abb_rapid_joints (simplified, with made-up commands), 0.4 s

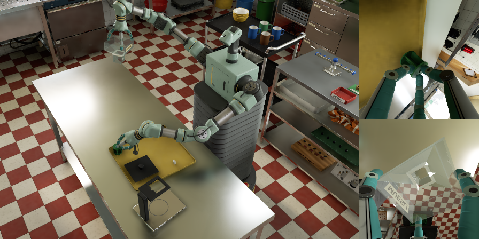R joints 142 60 -120 56 -136 144 -133, 448 -590 381, 12 -2 -99, -37 -93 -3, 142, tips 0 -86 143, 73 41 144, -76 42 143. L joints 63 2 -51 55 -148 59 41, 746 -68 58, 58 -50 -64, 81 44 39, 13, tips 0 14 148, 14 -8 148, -13 -6 147. Torso joints 356. Base. Camera 1200 1250 1453, -41 -63 -66, -84 55 0
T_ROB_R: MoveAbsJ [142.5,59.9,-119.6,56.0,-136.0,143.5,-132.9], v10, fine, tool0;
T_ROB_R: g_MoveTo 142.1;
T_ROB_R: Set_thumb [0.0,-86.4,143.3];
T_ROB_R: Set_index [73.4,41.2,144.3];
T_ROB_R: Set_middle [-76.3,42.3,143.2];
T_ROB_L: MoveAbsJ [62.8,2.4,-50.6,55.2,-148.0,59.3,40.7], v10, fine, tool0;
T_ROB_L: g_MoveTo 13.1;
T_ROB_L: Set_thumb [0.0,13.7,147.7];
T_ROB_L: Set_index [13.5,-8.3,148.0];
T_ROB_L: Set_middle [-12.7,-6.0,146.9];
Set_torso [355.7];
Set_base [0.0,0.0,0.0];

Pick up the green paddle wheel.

T_ROB_R: MoveAbsJ [142.4,59.8,-119.6,55.8,-136.0,143.5,-132.9], v10, fine, tool0;
T_ROB_R: g_MoveTo 140.9;
T_ROB_R: Set_thumb [-2.0,-64.4,149.6];
T_ROB_R: Set_index [63.2,32.2,148.5];
T_ROB_R: Set_middle [-55.2,20.1,151.3];
T_ROB_L: MoveAbsJ [62.8,2.2,-50.6,54.7,-147.8,59.2,40.5], v10, fine, tool0;
T_ROB_L: g_MoveTo 0.0;
T_ROB_L: Set_thumb [0.0,4.5,146.4];
T_ROB_L: Set_index [11.8,-6.6,146.5];
T_ROB_L: Set_middle [-4.3,-3.1,146.5];
